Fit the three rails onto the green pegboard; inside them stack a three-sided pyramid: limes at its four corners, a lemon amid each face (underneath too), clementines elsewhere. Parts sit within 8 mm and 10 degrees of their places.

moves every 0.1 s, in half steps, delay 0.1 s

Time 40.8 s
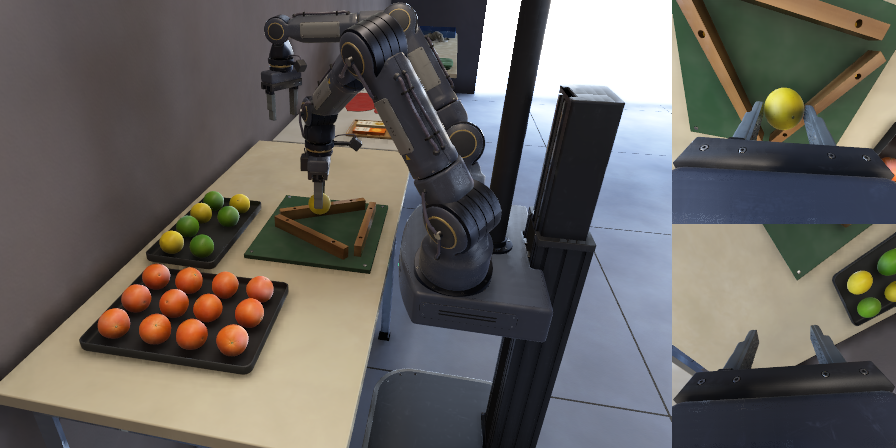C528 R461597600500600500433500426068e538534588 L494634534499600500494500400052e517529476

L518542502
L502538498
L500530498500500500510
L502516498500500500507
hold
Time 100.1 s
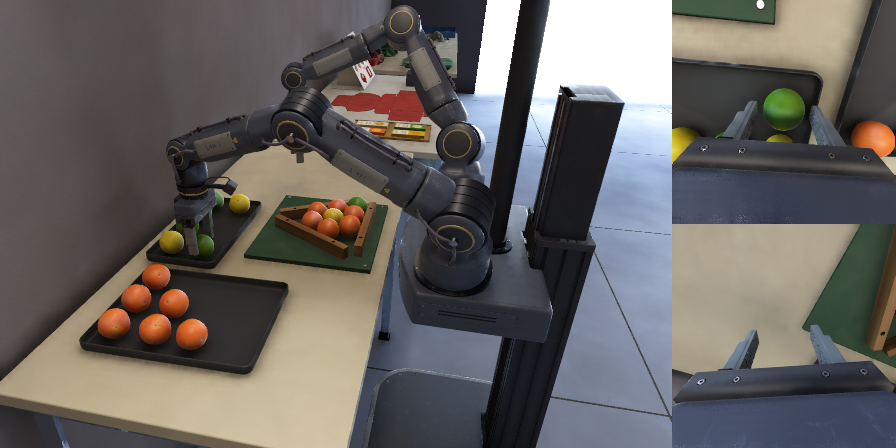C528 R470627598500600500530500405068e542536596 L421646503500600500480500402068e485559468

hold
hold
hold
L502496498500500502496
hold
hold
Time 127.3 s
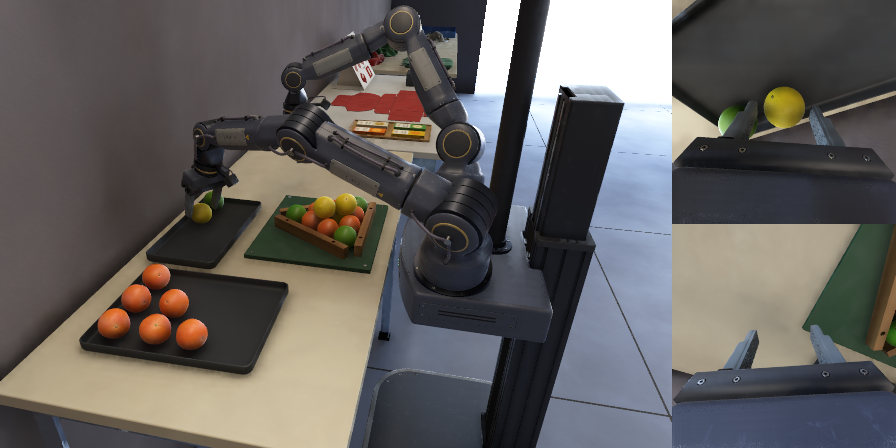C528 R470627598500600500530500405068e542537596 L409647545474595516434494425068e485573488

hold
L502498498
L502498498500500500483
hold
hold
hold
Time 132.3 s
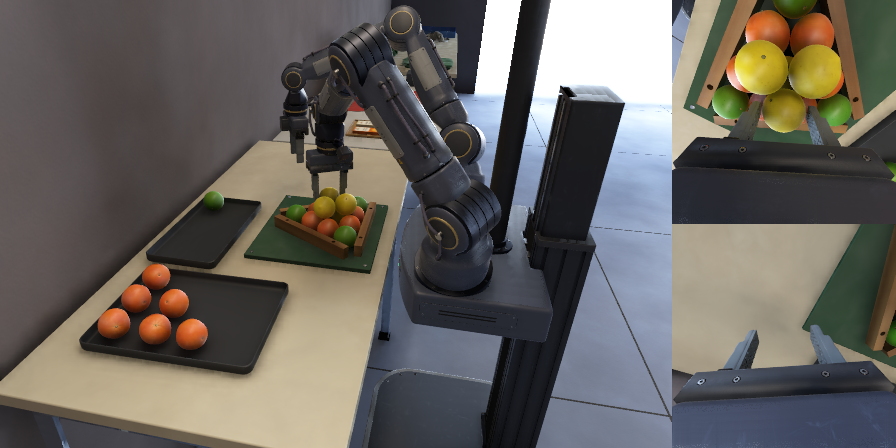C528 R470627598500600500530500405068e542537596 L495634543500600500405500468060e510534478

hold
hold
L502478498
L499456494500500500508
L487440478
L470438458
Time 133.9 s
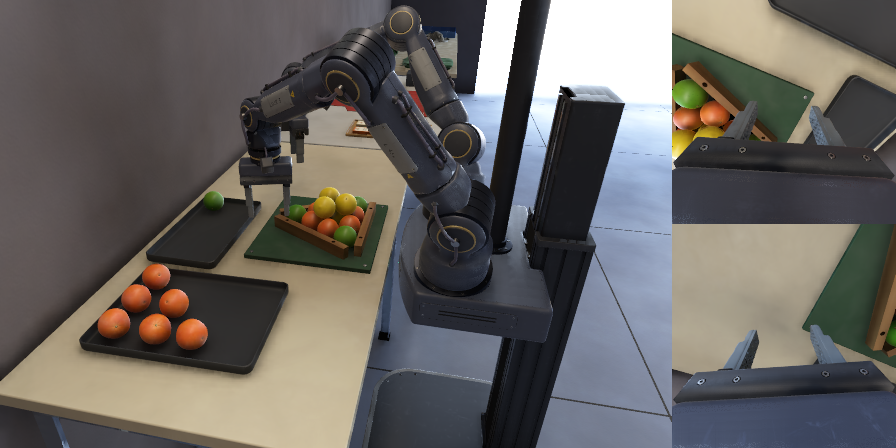C528 R470627597500600500530500405068e542537596 L458625496501600501400501493068e507534443

L426514401498520502500
L427514403498520502500
L425514403500518500500
L424514399500518500500
L427518403500516502500
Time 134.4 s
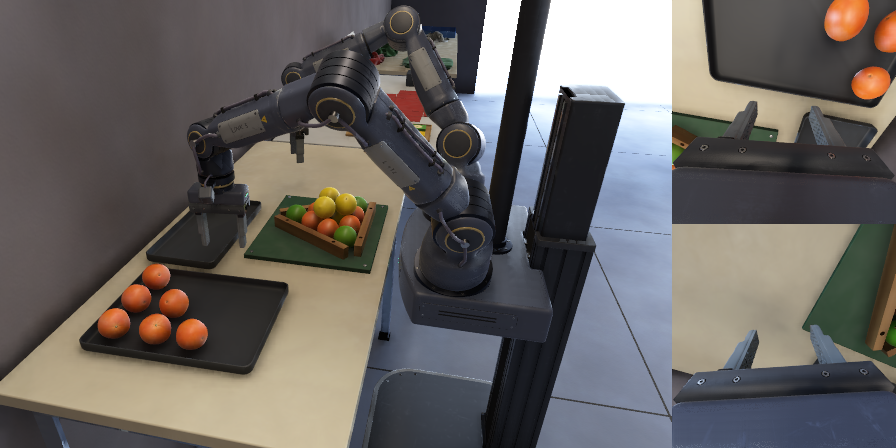C528 R470627597500600500530500405068e542537596 L435630467501600501401500513068e501542435

L429520405498514502500
L439528419498510500500
L453536438
L473540463500502502500
L490536485
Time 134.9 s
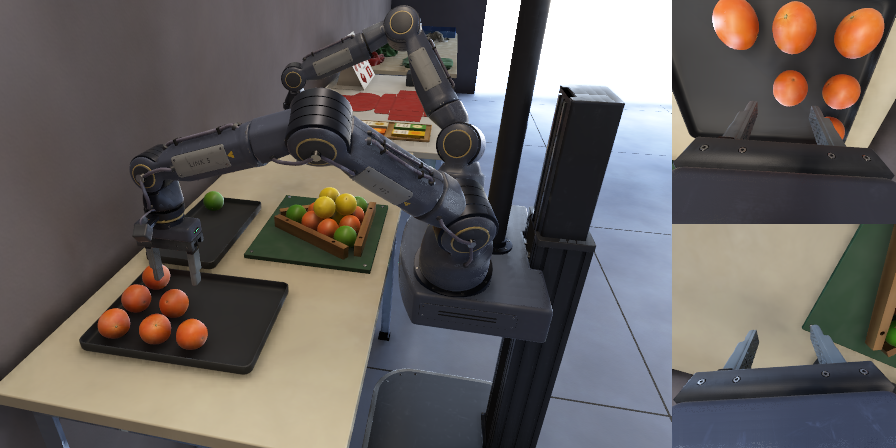C528 R470627597500600500530500405068e542537596 L421637449501600500402501520068e493554430

L500520498
L502508500
hold
hold
hold
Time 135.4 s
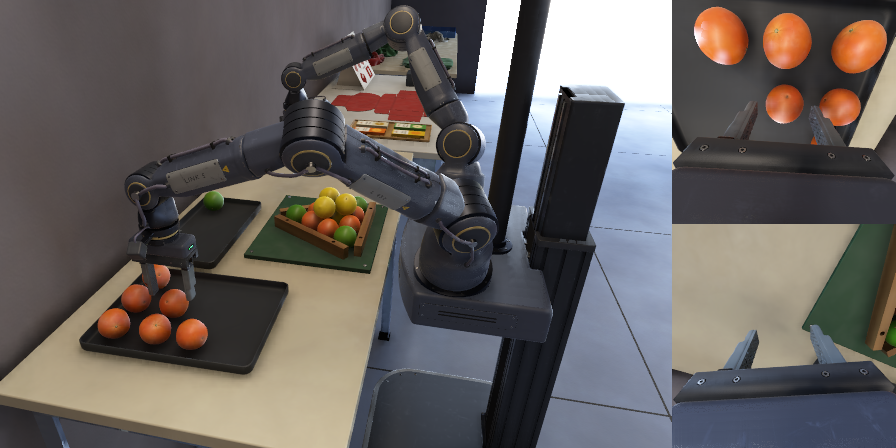C528 R470627597500600500530500405068e542537596 L420641448500600500402500520068e492555430

hold
L502496502
hold
L502498502
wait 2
L502512502
L502526502
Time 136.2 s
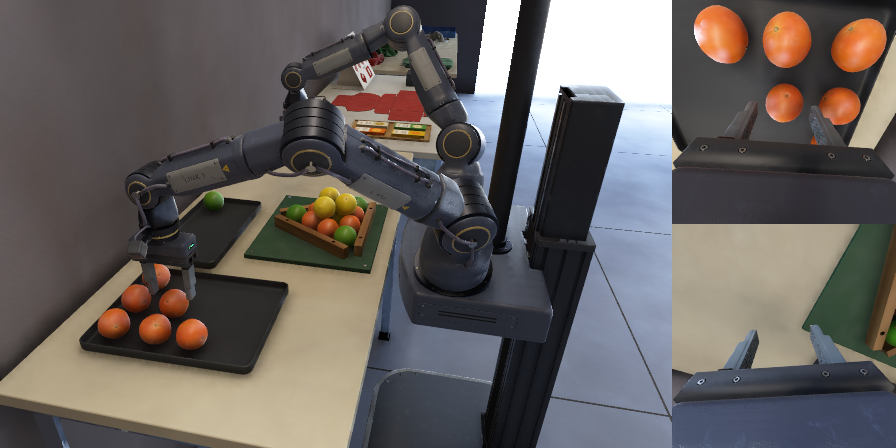C528 R470627597500600500530500405068e542537596 L420642448500600500402500520068e492555430

L502532500
L502526500
L502514500
hold
hold
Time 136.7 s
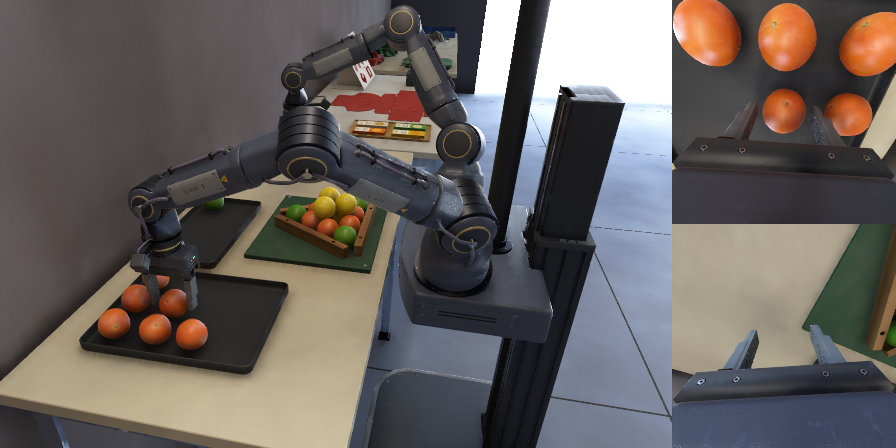C528 R470627597500600500530500405068e542537596 L420648448500600500402500520068e490557430

L502498500500500500483
hold
hold
hold
hold
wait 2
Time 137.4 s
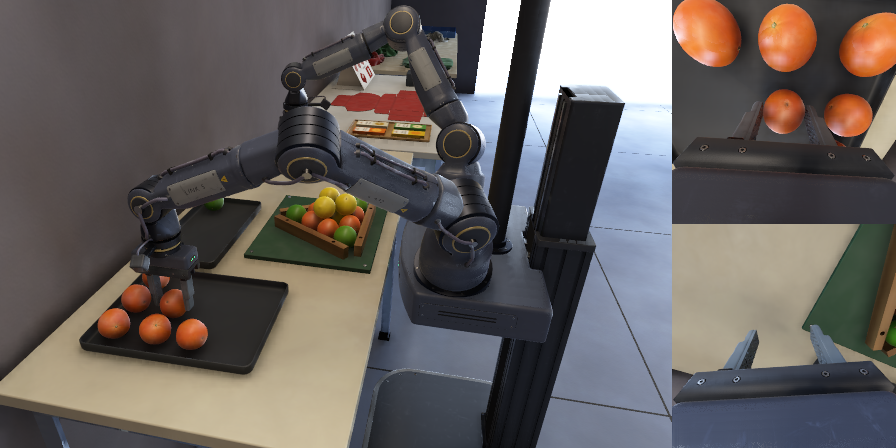C528 R470627597500600500530500405068e542537596 L420648448500600500402500520053e490557430

L502498500500500500496
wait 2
L504476503
L509456509
L526444529
L547448552500502500500
L569452576500506500500
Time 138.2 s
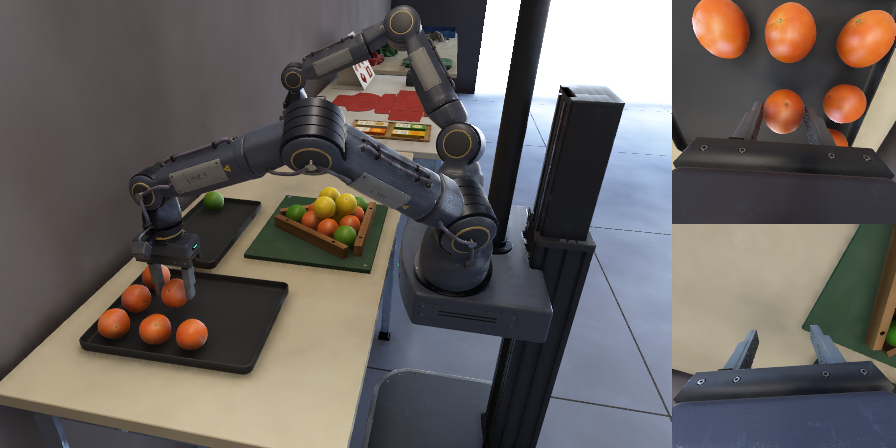C528 R470627597500600500530500405068e542537596 L424639452500600500402500520052e495550431

L580462588500510498500
L583470592500514498500
L585472592500516500500e528464516
L585470594500516500500
L583470592500518500500
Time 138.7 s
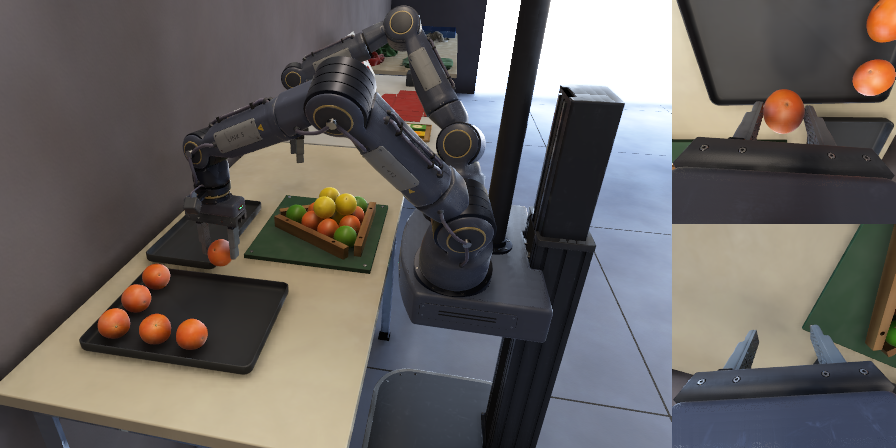C528 R470627597500600500530500405068e542536596 L447630478500600500405500532052e505538436

L585472594500518498500
L585472594500518498500
L585472596502518500500
L583472592502518500500
L585472592500518500500
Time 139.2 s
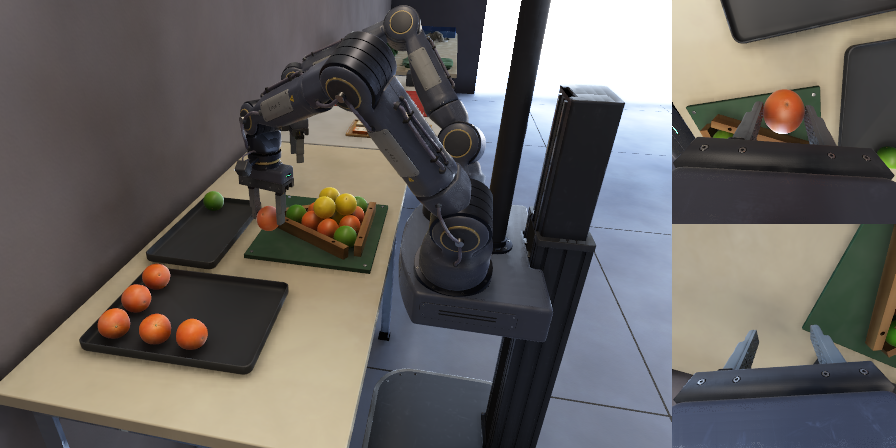C528 R470627597500600500530500405068e542536596 L467623501500600500411500546052e510532444

L585472592500516498500
L585472594500518498500
L585472594502518500500
L587476595502516500500
L585484594500514500500
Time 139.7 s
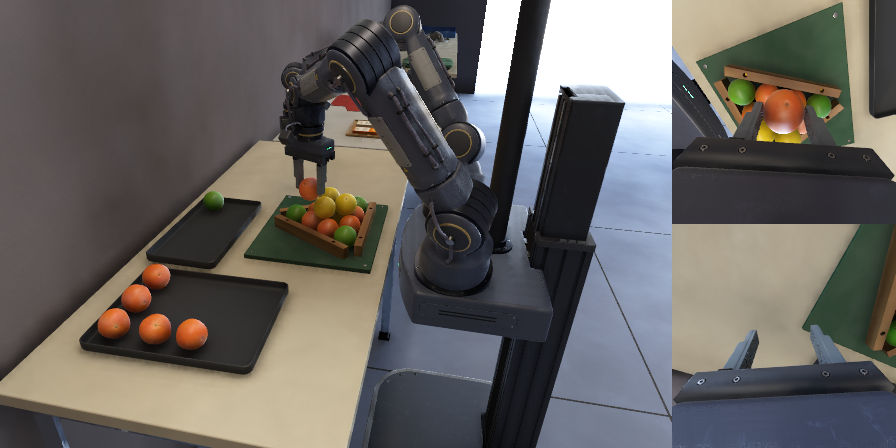C528 R470627597500600500530500405068e542536596 L489616525500600500420500560052e511530457

L583506590500512500500
L576526583502508500500
L559550563502506500500
L537564537
L516560514
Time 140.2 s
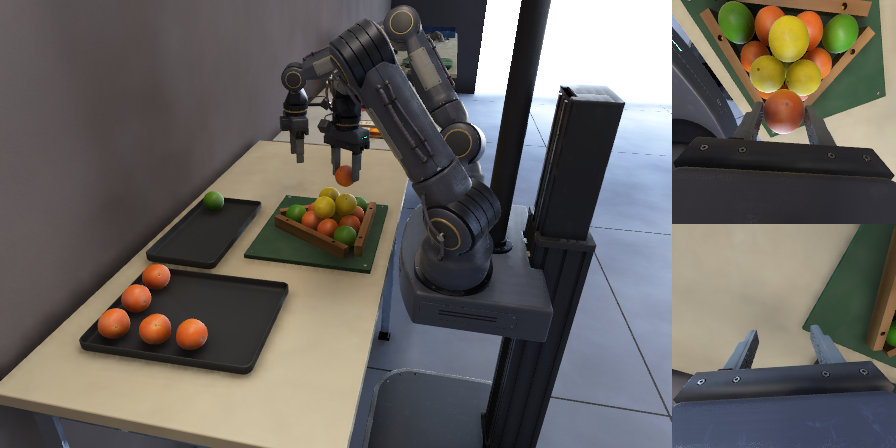C528 R470627598500600500530500405068e542536596 L507623546500600499425500567052e510534476

L504546501
L502536498
L502528498500500500510
L502514498500500500507
hold
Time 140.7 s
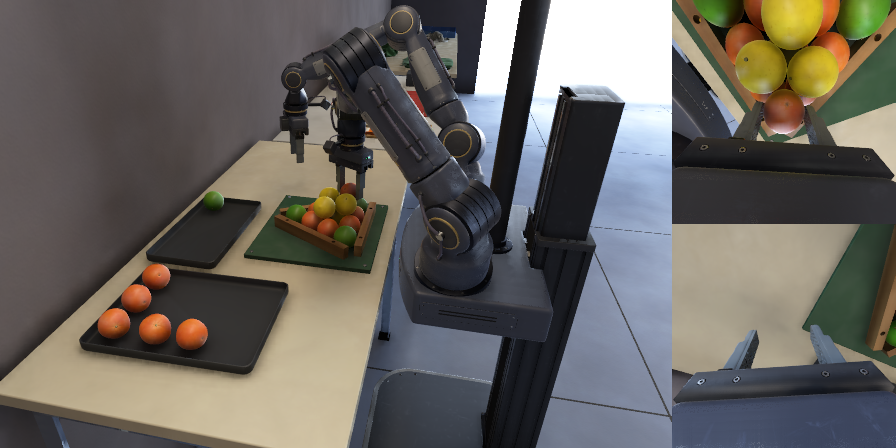C528 R470627598500600500530500405068e542536596 L508634548500600500425500567052e508537480

hold
hold
L502500498
hold
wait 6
L501500496
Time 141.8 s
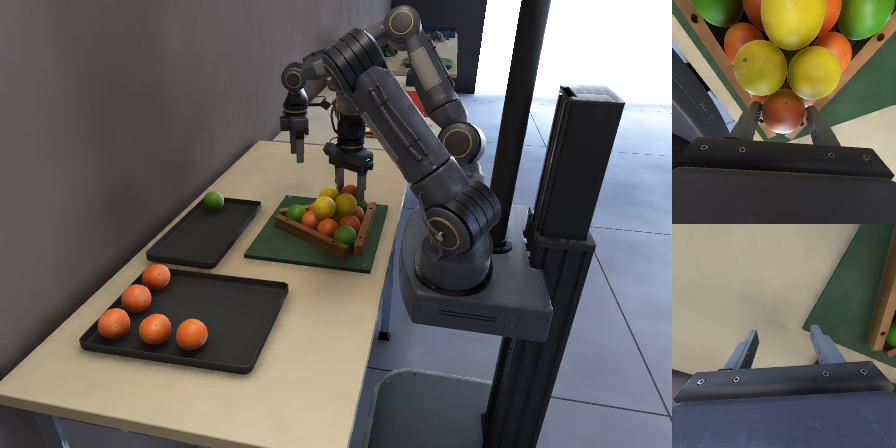C528 R470627598500600500530500405068e542536596 L508634548500600500425500567059e508537480

hold
L499498496
hold
hold
L502478498
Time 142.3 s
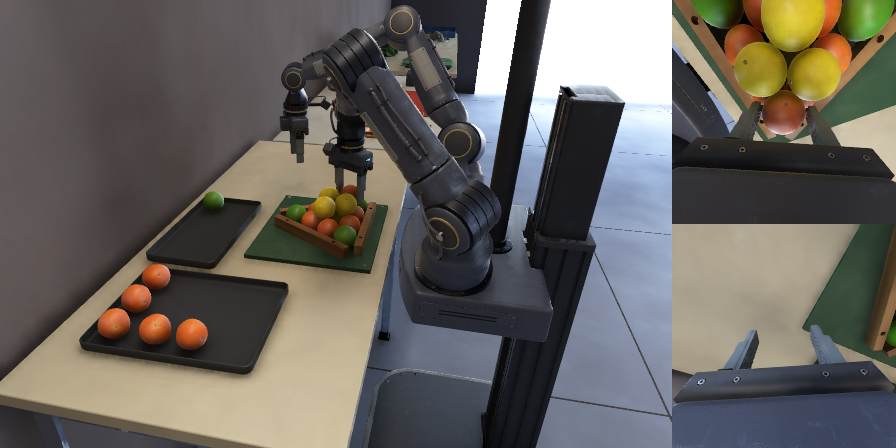C528 R470627598500600500530500405068e542536596 L508634547500600500425500567059e508537479

L497454494500500500508
L479438481
L455436464500496500500
L426454443500490500500
L405478426502482502500
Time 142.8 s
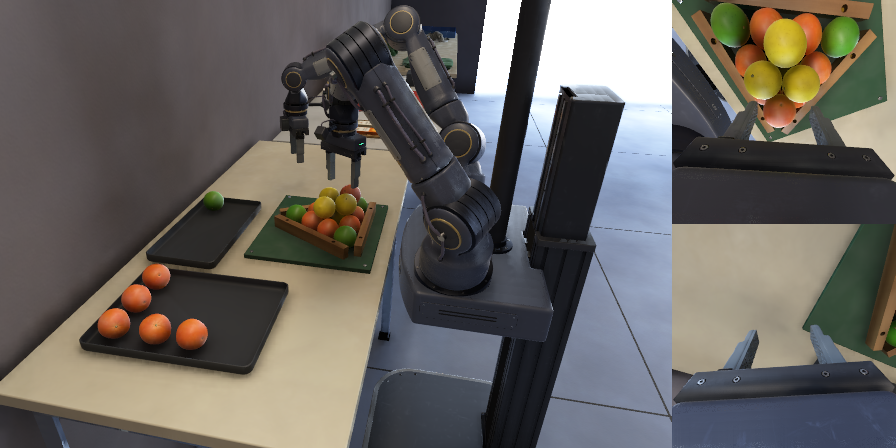C528 R470627598500600500530500405068e542536596 L499621541500600500423500564067e509532469

L396500419502470502500
L401508420502462502500e485508446
L399512421502458502500
L399512421504458503500
L394514419503456504500
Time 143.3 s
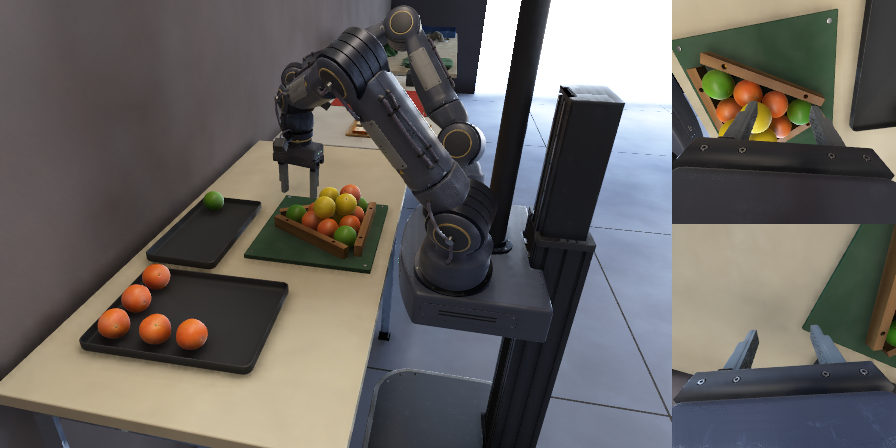C528 R470627598500600500530500405068e542537596 L471623520499600503406498535067e506534454

L397514421503456504500
L397514421503456504500
L397512421503456504500
L399512421501458504500
L396514419501458506500
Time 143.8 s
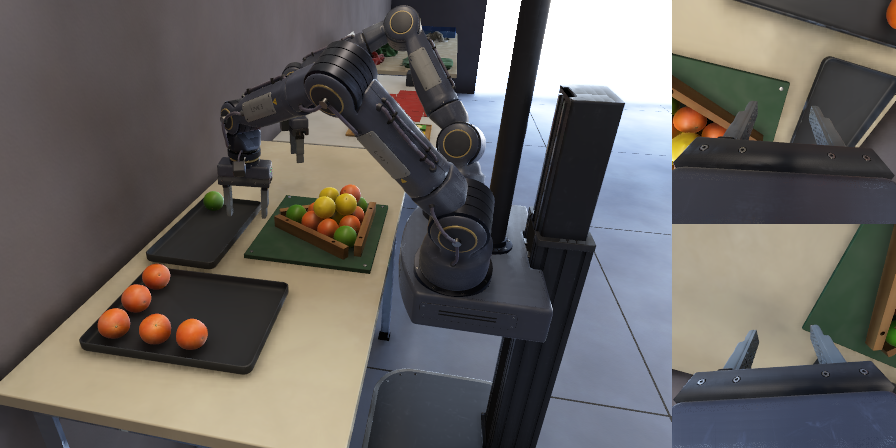C528 R470627597500600500530500405068e542536596 L441627497494600503400495492067e501539448

L399514421501458506500
L396514419501456506500
L397514421501462504500
L401516424501470504500
L412526433501480504500
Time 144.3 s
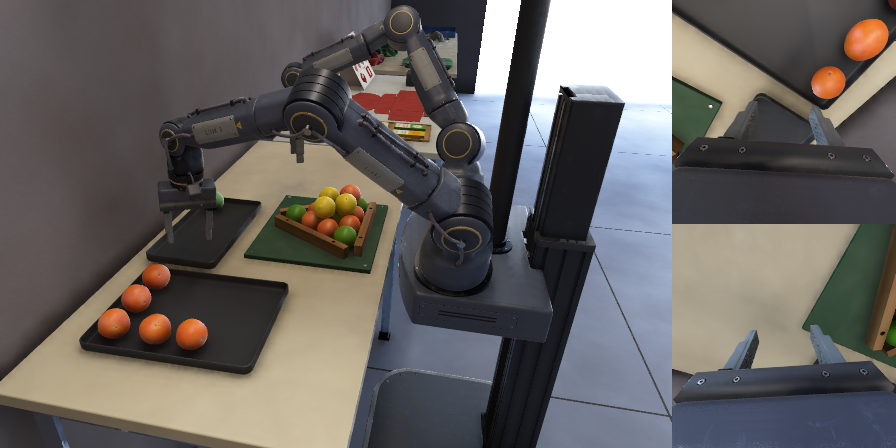C528 R470627597500600500530500405068e542536596 L416631478491600501408492461067e490551447

L433536448500488502500
L456540470
L480538487
L496522499
L502508500
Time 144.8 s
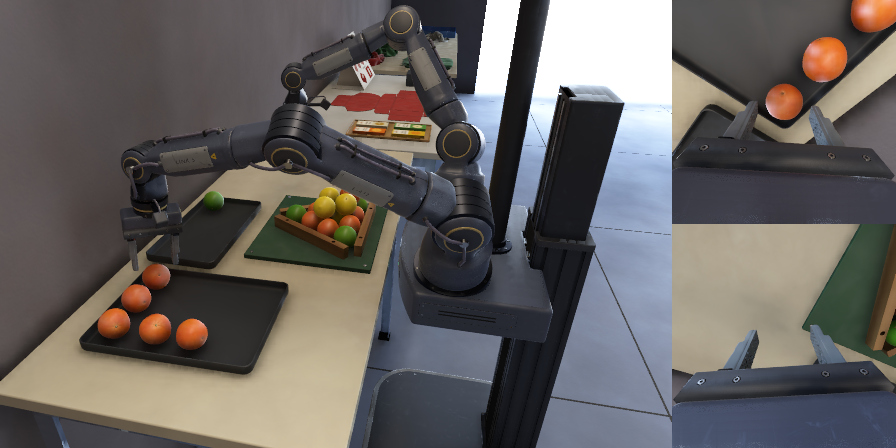C528 R470627597500600500530500405068e542536596 L405640470490600501410492456067e484561447

hold
hold
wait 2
L502496502
hold
hold
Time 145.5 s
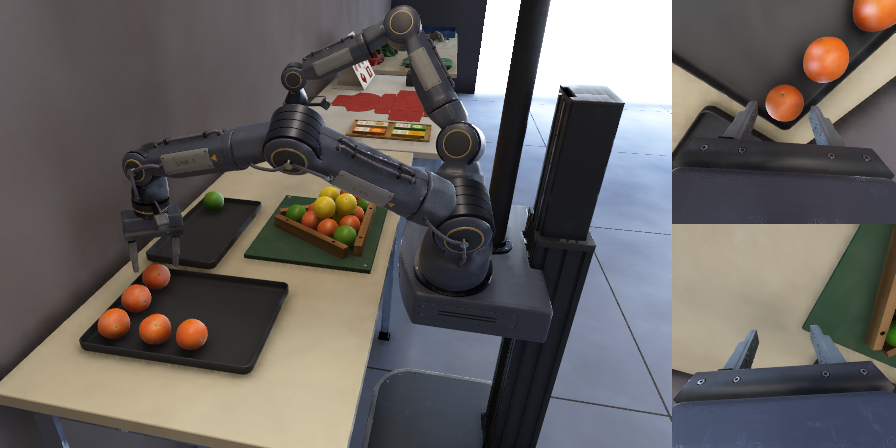C528 R470627597500600500530500405068e542536596 L405640471490599501410491456067e484561447

hold
L498516502
L494532503
L496536501
L498528500
L502518500
